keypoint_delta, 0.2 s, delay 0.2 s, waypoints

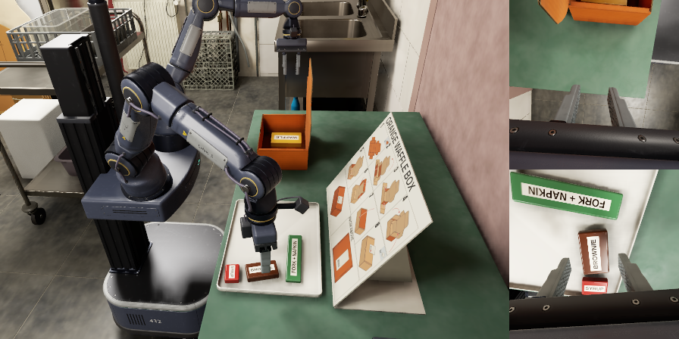R -9 681 627, 0 100 0, 15 0 -99, 63. L 118 561 1449, -2 96 -26, -100 0 10, 36. Base. Camera 744, -2 57 82, 100 4 0

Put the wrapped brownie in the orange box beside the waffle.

R500510500501500496499500504 L499500500 B500501500
